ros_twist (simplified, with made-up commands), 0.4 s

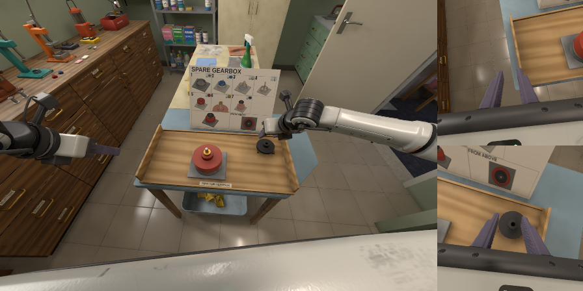R 539 -254 109, 50 0 -87, -2 -100 -1, 50. L 451 318 189, 49 -11 -87, -21 -98 0, 30. Base. Head -5 52. Camera 145 -7 573, 61 -6 -79, -9 -100 0

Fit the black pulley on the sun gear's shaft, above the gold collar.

right_twist: {linear: {x: 0.008, y: -0.030, z: -0.064}, angular: {x: 0.00, y: -0.01, z: -0.07}}
right_gripper: {position: 0.050}
left_twist: {linear: {x: 0.000, y: 0.000, z: 0.000}, angular: {x: 0.00, y: 0.00, z: 0.00}}
left_gripper: {position: 0.030}
cmd_vel: {linear: {x: 0.000, y: 0.000}, angular: {z: 0.000}}
head: {pan: 0.00, tilt: 0.00}
